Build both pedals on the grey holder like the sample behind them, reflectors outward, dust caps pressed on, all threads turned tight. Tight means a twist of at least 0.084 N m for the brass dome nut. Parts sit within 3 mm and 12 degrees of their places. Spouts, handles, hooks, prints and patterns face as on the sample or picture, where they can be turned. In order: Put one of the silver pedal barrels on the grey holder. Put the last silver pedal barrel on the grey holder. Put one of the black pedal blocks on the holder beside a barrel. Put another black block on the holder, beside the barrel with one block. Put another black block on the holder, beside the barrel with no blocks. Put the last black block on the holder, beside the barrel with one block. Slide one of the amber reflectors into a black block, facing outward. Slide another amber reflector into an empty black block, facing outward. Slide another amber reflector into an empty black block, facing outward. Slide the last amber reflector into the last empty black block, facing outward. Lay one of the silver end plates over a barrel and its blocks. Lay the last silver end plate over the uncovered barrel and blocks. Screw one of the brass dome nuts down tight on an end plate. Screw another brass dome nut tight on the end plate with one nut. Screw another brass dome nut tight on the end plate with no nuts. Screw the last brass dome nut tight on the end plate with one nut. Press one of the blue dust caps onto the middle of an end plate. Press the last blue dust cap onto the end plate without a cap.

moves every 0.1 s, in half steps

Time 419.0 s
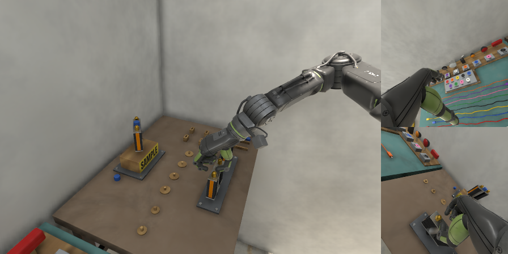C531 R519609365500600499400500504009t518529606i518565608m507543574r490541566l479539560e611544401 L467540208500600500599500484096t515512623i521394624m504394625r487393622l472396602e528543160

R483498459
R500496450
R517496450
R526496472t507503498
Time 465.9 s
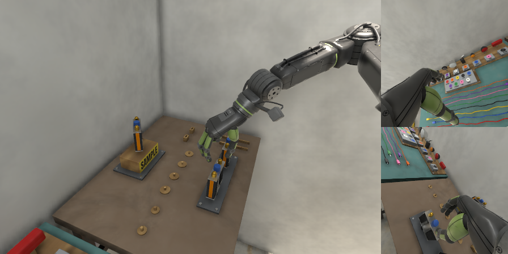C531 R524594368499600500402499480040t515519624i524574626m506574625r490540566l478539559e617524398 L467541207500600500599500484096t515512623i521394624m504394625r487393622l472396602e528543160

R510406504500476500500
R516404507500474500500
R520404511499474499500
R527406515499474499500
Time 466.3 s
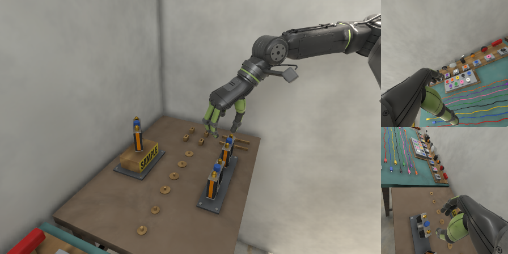C531 R527574370500600500407500462040t515519624i524574626m506574625r490540566l478539559e622519396 L467541207500600500599500484096t515512623i521394624m504394625r487393622l472396602e529543160

R533410517500474500500
R542416523500476500500
R546424527499476499500
R547440528499478499500
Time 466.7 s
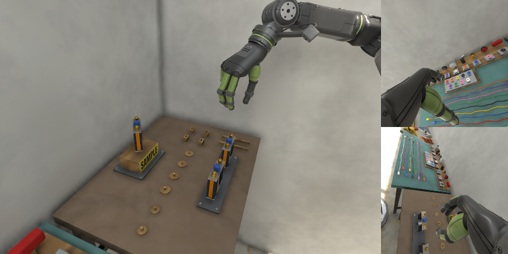C531 R535556375499600500416499446040t515519624i524574626m506574625r490540566l478539559e628520394 L467541207500600500599500484096t515512623i521394624m504394625r487393622l472396602e528543160

R546460527501482499500
R537484522501490499500
R527498515499496499500
R516502507
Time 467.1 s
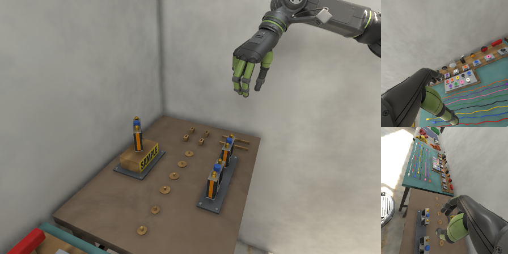C531 R542551380499600500421499438040t515519624i524574626m506574625r490540566l478539559e632520393 L467541207500600500599500484096t515512623i521394624m504394625r487393622l472396602e528543160

hold
hold
hold
hold
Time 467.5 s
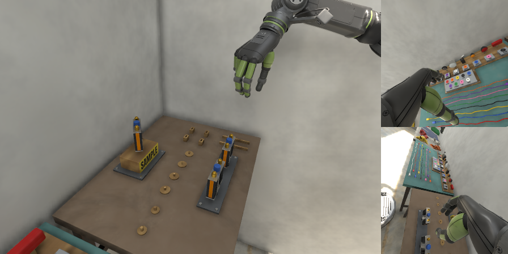C531 R543551380500600499421499438040t515519624i524574626m506574625r490540566l478539559e633520393 L467541207500600500599500484096t515512623i521394624m504394625r487393622l472396602e528543160

hold
hold
hold
hold
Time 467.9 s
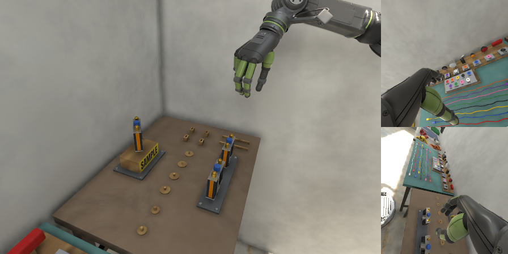C531 R543551380500600499421499438040t515519624i524574626m506574625r490540566l478539559e633520393 L467541207500600500599500484096t515512623i521394624m504394625r487393622l472396602e528543160

done
